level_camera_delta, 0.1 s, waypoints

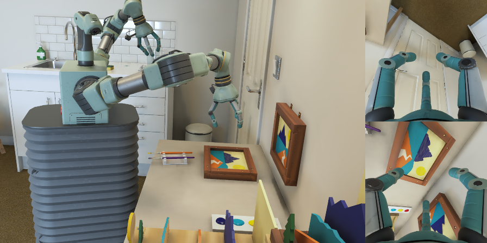R 198 397 1234, 25 97 3, 97 -25 -6, 100, tips 0 -57 147, 50 29 146, -50 29 146. L -144 201 1705, 37 91 17, -84 24 49, 47, tips 0 32 147, 27 -16 146, -27 -16 146. Base. Camera 593, 1 31 95, 100 -4 0

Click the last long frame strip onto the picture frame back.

R462452495503500487499t500500500i500500500m500500500 L499500500499500500499t500501499i500500500m500500500 B500500500
